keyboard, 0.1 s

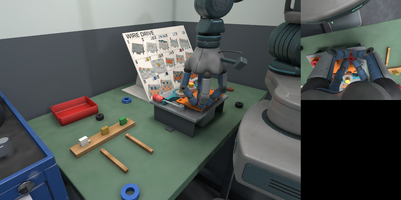R 147 255 492, 0 100 0, -99 0 15, 18, tips 0 -18 156, 18 0 157, 0 19 157, -19 0 157. Base. Camera 364, -1 45 89, 100 1 0

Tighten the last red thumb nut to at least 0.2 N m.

> e12 x15
